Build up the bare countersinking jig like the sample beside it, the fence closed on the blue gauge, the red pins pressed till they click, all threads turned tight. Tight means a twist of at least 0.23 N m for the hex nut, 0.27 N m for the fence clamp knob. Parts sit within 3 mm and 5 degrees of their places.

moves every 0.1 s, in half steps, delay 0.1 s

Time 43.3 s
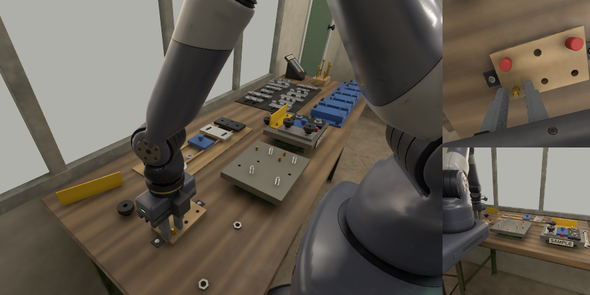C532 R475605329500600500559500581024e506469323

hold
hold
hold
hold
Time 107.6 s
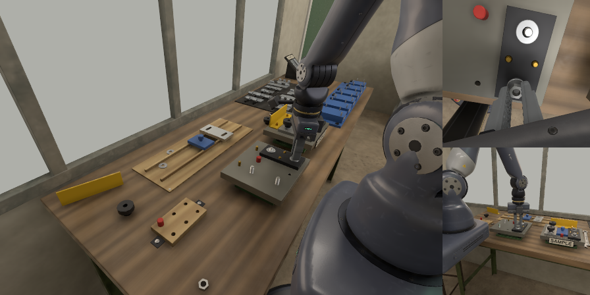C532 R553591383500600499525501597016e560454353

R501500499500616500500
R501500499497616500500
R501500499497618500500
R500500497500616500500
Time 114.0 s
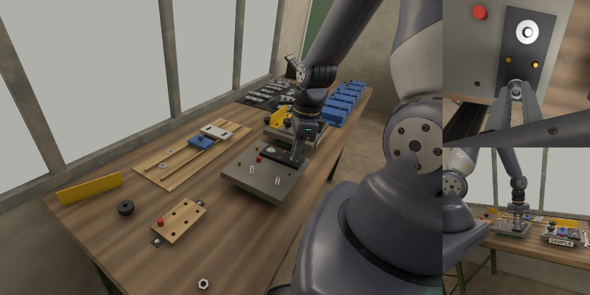C532 R553591383500600500526501597016e560454354

R501500499499616499500
R501500499500616500500
R501500499500616500500
R500500497499614501500
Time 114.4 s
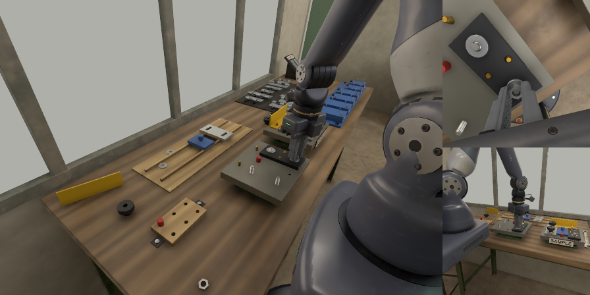C532 R553591383500600500590500543016e560454354

R500500497499618501500
R500500497497618500500
R500500497499616499500
R500500497500616500500
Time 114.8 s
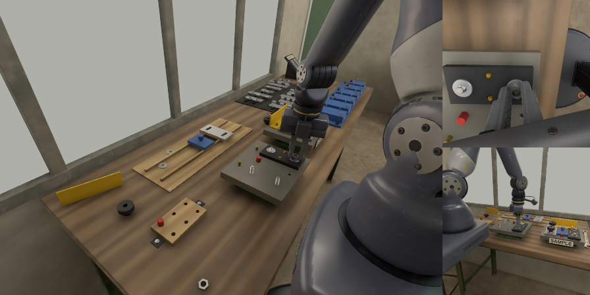C532 R553591383500600499591500459016e560454354

R500500497500616500500
R500500497500616500500
R500500497500616500500
R500500497499616501500
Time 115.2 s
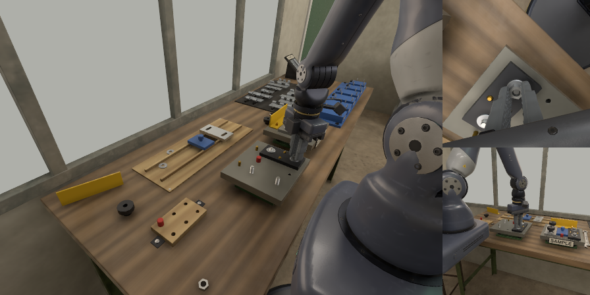C532 R553591383500600500527500404016e560454354

R500500497499616501500
R500500497499616499500
R500500497499616499500
R501500499499610499500
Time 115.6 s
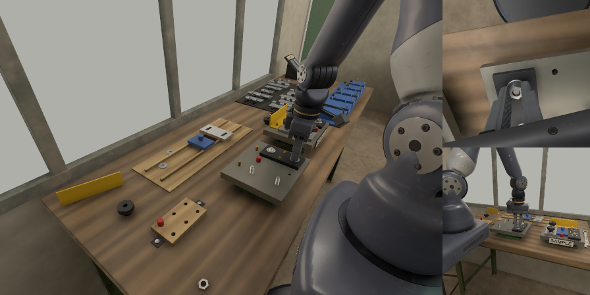C532 R553591382500600500444500417016e560454354

R500500500500568500500
R500500500500526500500
hold
hold
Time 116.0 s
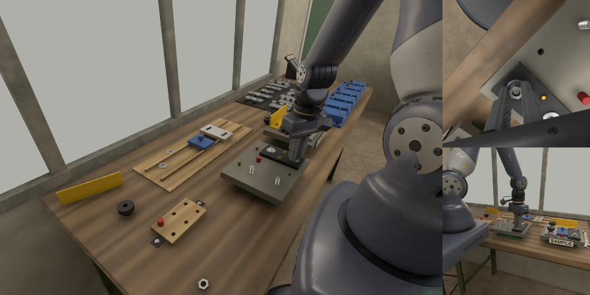C532 R553592382500600500410500457016e560454354

R501498499500498500510
R501498499500498500508
R500500500500500500500
hold
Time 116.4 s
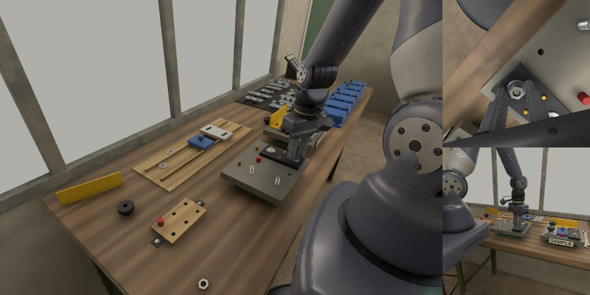C532 R553591382500600499410500456025e560454354

R500500500500492500500
R500498500500452500500
R500498500500408500500
R500500500501388501500
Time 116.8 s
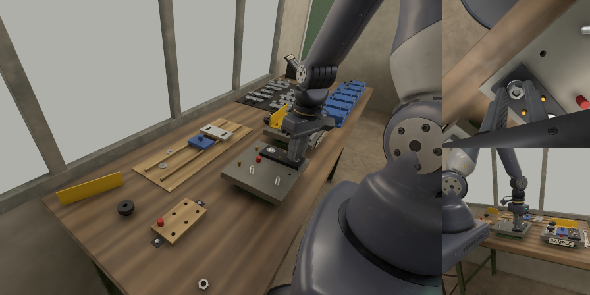C532 R553591382500600499417500444024e560454354

R501500499501384501500
R501500499500384500500
R500500500500384500500
R500500500500384500500
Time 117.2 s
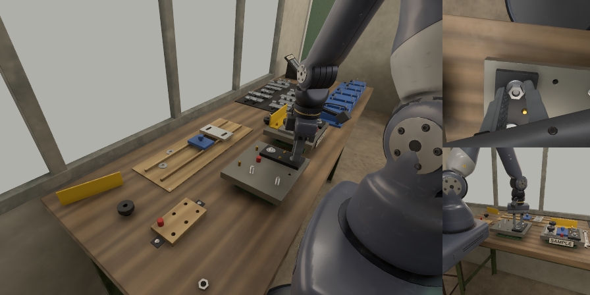C532 R553591382500600500489500401024e560454354

R500498500500384500500
R500498500500384500500
R500500500500384500500
R500500497499386501500
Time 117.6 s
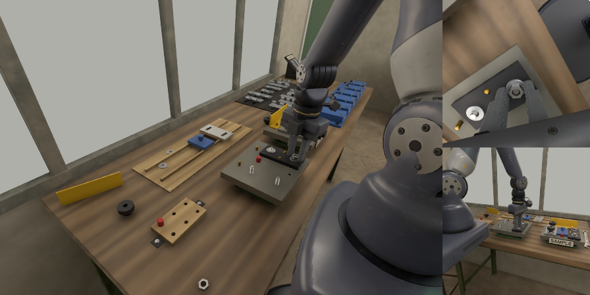C532 R553591382500600499569500428024e560454354

R500500497499382501500
R500500500501382501500
R500500500501382501500
R501500499500384500500
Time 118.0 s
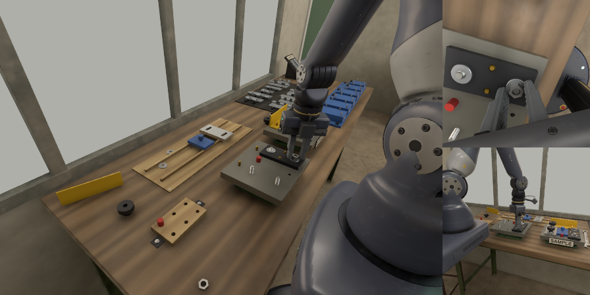C532 R553592382500600499600500506024e560454354

R501498499500386500500
R500498500500386500500
R500500500501384501500
R500500500501384501500
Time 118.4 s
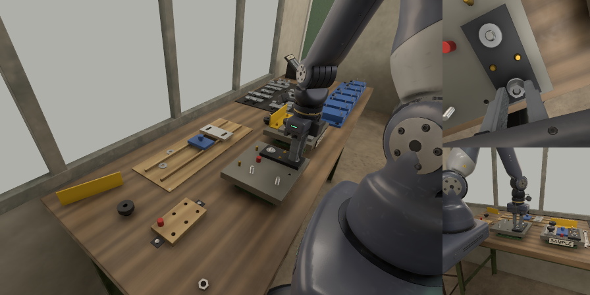C532 R553591382500600499560501580024e560454354

R501500499500384500500
R500500500500384500500
R500500500500384500500
R500500500501384501500
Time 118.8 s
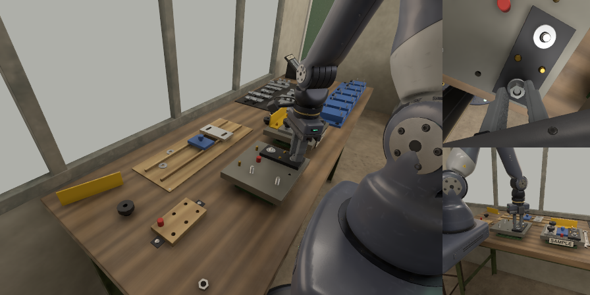C532 R553592382500600499477501597024e560454354

R501498499501392501500
R501498499500434500500
R500500500500474500476
hold
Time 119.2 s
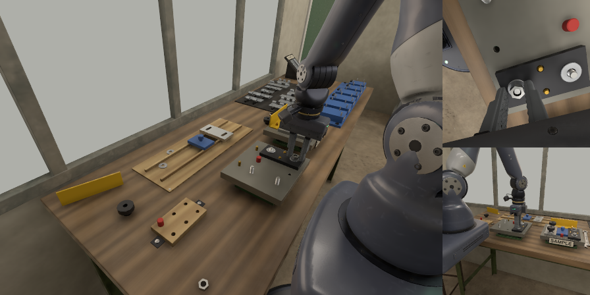C532 R553591382500600499418500558024e560454354

hold
hold
R501500499500508500500
R501500499500550500500
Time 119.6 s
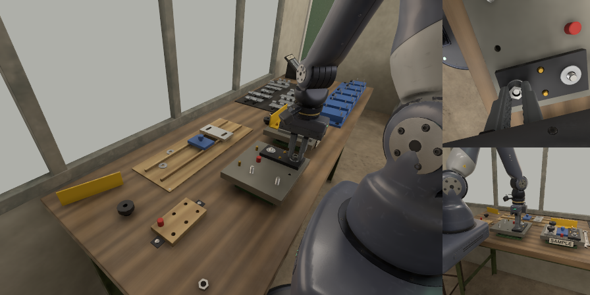C532 R553591382500600499417500556016e560454354

R501500499500592500500
R501500499499610499500
R501500499499616499500
R501500499499618499500
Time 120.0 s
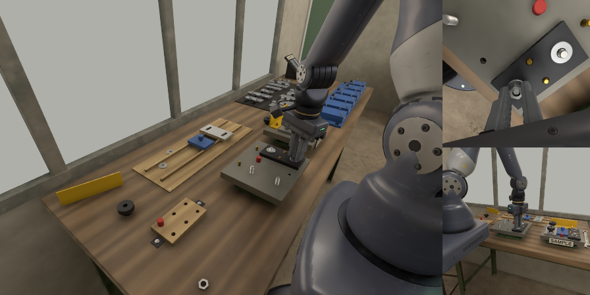C532 R553592382499600499460500592016e560454354

R501500499499616499500
R501500499499616499500
R503500497499616499500
R503500497497616500500
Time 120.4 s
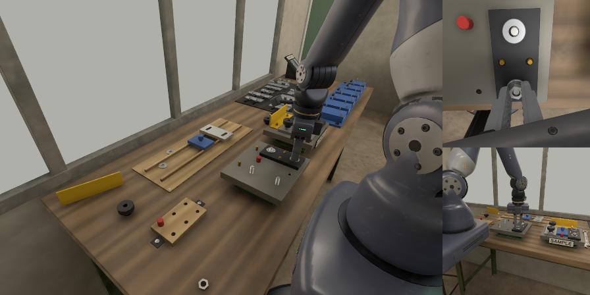C532 R553592383500600500545500589016e560454354

R503500497497618500500
R501500496499616499500
R501500496499616499500
R500500497499616499500
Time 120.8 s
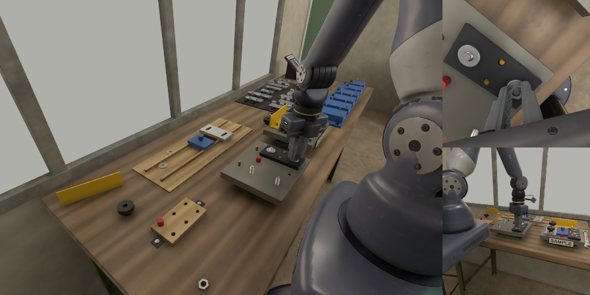C532 R553592383500600500597500523016e560454354

R500500497499616499500
R500500497499618501500
R500500497500616500500
R500500497500618500500
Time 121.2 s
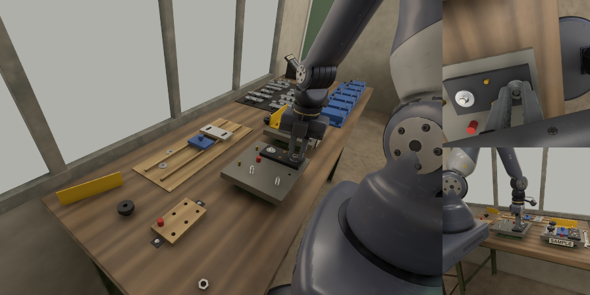C532 R553592383500600499580500440016e560454354

R500500497500618500500
R500500497499618501500
R500500497499616501500
R500500497499614499500
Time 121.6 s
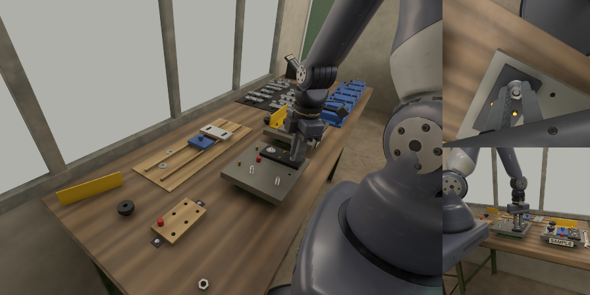C532 R553592383500600500505500400016e560454354

R499500499499616499500
R499500499500616500500
R499500499500608500500
R500500500500568500500
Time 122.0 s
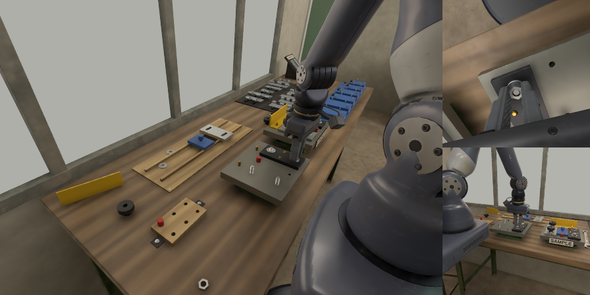C532 R553592382500600500427500432016e560454354

hold
R500500500500504500500
hold
R500500500500500500510
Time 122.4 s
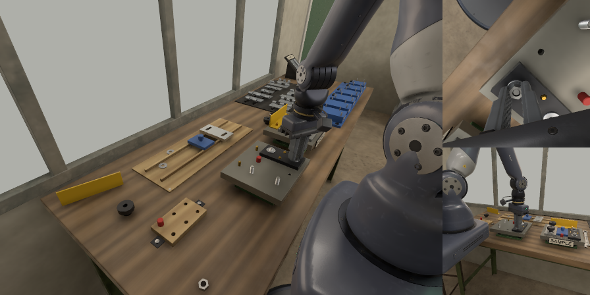C532 R553592382500600500410500456016e560454354

R500500500500500500508
hold
hold
R501498499500492500500
R501498499500454500500
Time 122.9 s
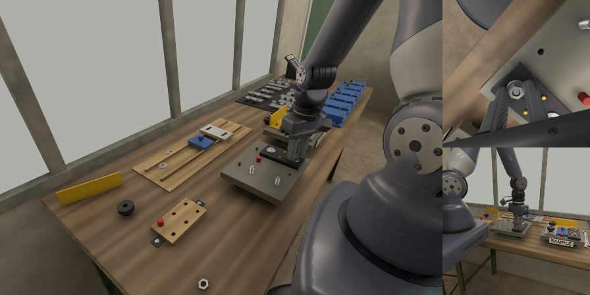C532 R553592382500600500410500457024e560454354

R500500500500412500500
R500500500500392500500
R500500500499390501500
R501498499499390501500
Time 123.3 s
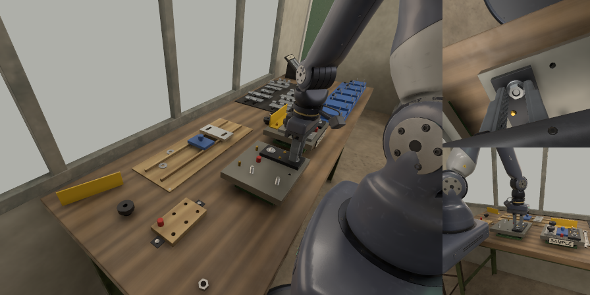C532 R553592382500600500446500416024e560454354

R500500500501390501500
R499500499501388501500
R501500499500388500500
R501498499500388500500
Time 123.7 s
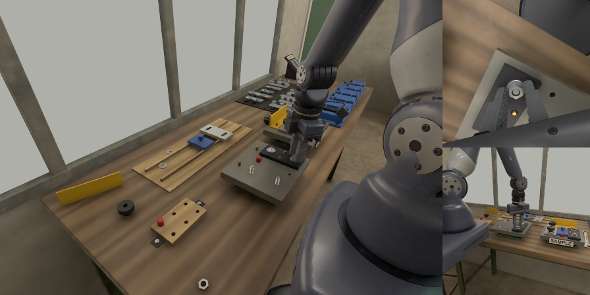C532 R553592382499600499526500403024e560454354

R500498500500388500500
R500500500500390500500
R500500500501390501500
R500500500501390501500
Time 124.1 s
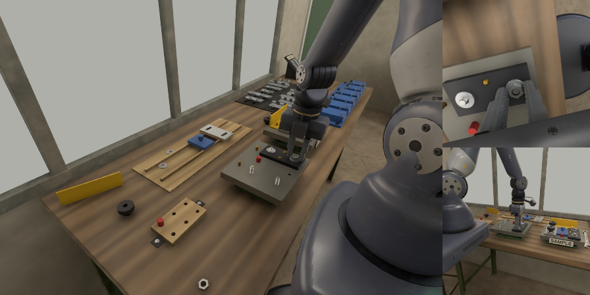C532 R553592382500600499589500455024e560454354

R501500499500388500500
R501500499500388500500
R500500500500388500500
R500498500500388500500
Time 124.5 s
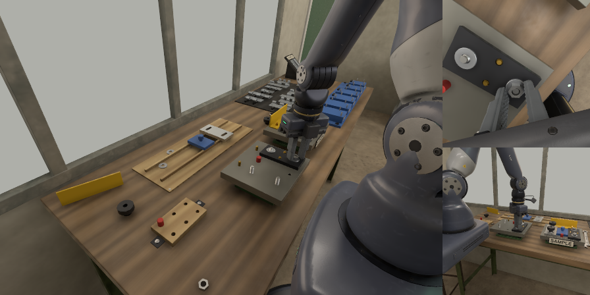C532 R553592382500600499593501536024e560454354

R500498500500388500500
R500500500500390500500
R500500500500398500500
R501500499500436500500
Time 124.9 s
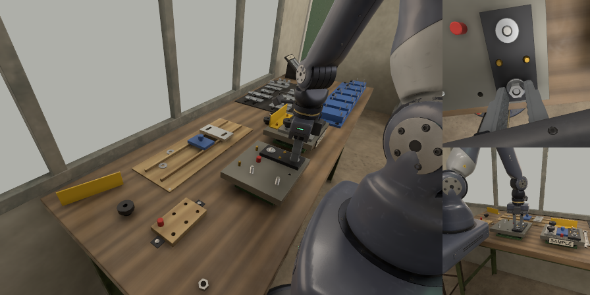C532 R553592382500600499536501593024e560454354

R501500499500476500476
hold
hold
hold
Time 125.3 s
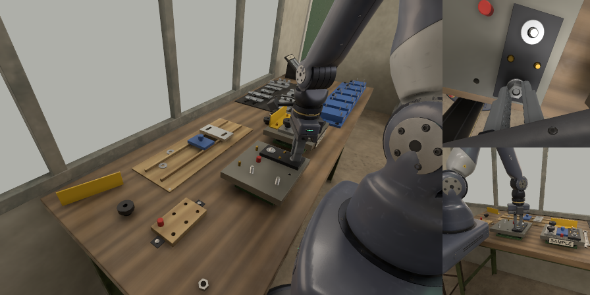C532 R553592383500600499507501600017e560454354

R500498497500510500500
R500500497500550500500
R500500497500592500500
R500500497500612500500
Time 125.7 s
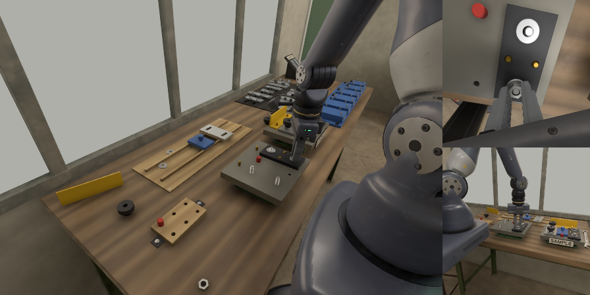C532 R553592382500600499522501598016e560454354

R500500497500616500500
R500500500500616500500
R500500500500616500500
R500500500500616500500
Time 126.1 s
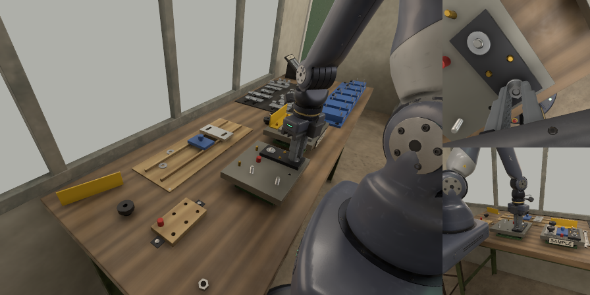C532 R553592382500600499588500548016e560454354

R501500499500614500500
R501500499497616500500
R501500499497616500500
R501500499500616500500
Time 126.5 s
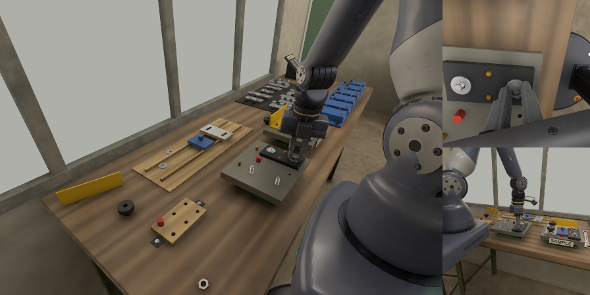C532 R553592382499600499593500464016e560455354

R501500499500616500500
R501500499499616499500
R501500499499616499500
R501500499499614499500
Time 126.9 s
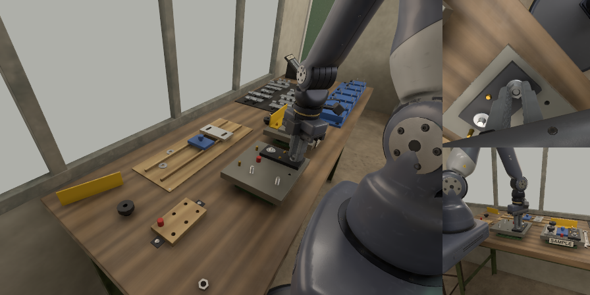C532 R553592382499600500533500406016e560454354

R501500499499614499500
R501500499499614499500
R501500499499610499500
R501500499499568499500
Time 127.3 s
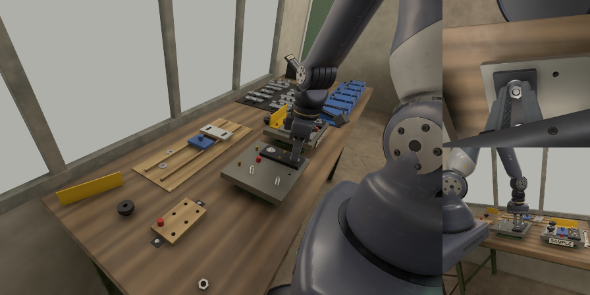C532 R553592383499600500450500413016e560455354

R501500499500528500500
hold
hold
R501500499499502501510
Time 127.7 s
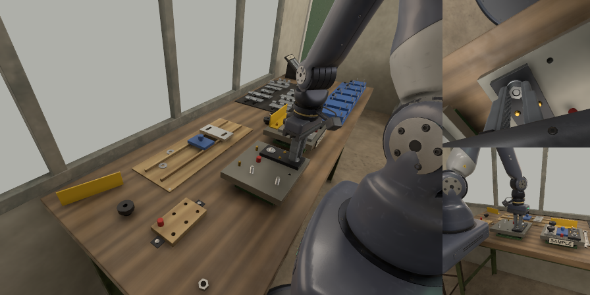C532 R553592382500600500427500432017e560454354

R501500499499502501508
hold
R500498500
R500494500
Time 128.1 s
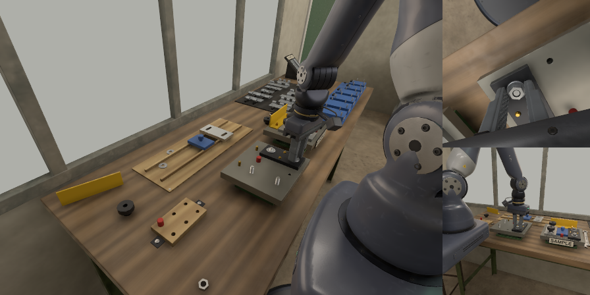C532 R553592382499600499426499432025e560455354

R499478499500498500500
R493462490500492500500
R472460462500470500500
R449470435500444500507
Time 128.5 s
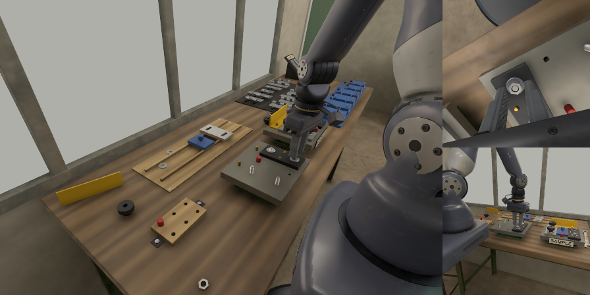C532 R552588382499600499428499431025e561452349

R436484417500430500500
R433496411500426500500
R431504410500426500500
R433508411500426503500
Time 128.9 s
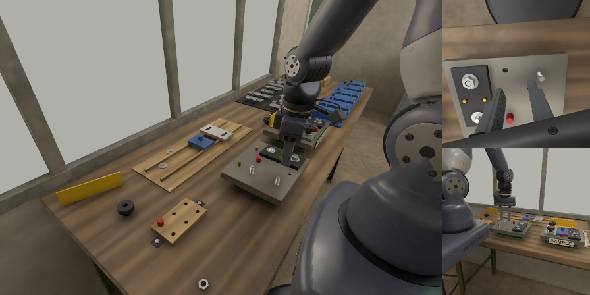C532 R540584365500600500468500405032e555447337

R431510410499424501500
R433512411499426501500
R431514410499426501500
R433516411499426501500
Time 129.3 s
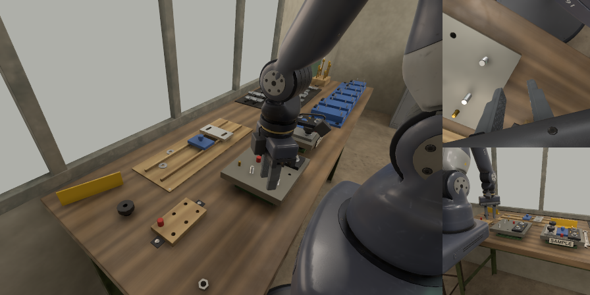C532 R525586346500600500524500403032e546447329

R433520411499424501500
R433522411499426501500
R431524413499426501500
R434528412499428501500
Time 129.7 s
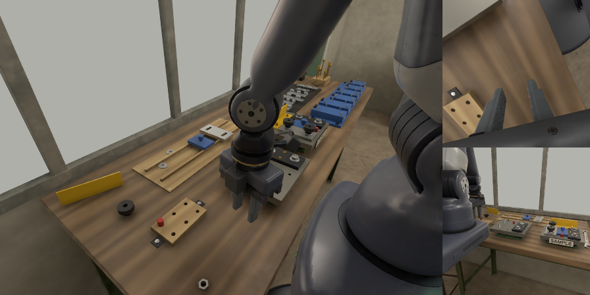C532 R511590327500600501572500430032e533450320

R437534415497430500500
R439538419497432500500
R453538442499450501500
R472536462497468503500
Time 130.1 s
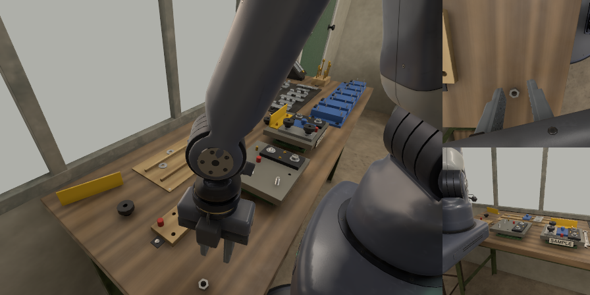C532 R497597308501600500597499476032e520457309

R488526483
R496514496499496501500
R499506501
R501502501500500500500
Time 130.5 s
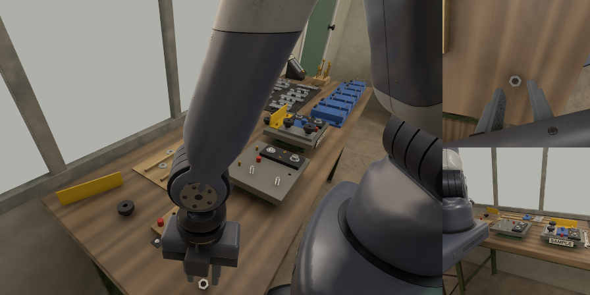C532 R493602303500600499600500490032e513462305

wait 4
R501498501
R503498503
hold
hold
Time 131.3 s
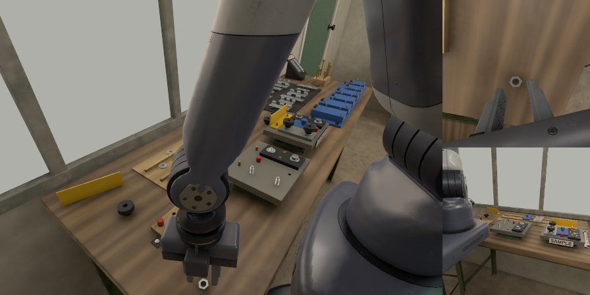C532 R494603303500600500600500490032e513462305

hold
R500510503500484500500
R500522503500468500500
R500524503500460500500
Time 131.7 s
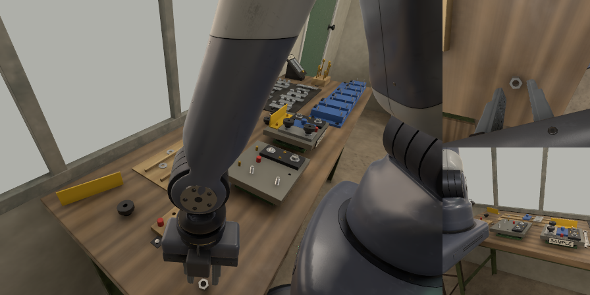C532 R493604304500600500600500498032e512463305

R501520501500462500500
R504518501500474500500
R501516501499486501500
R501512501
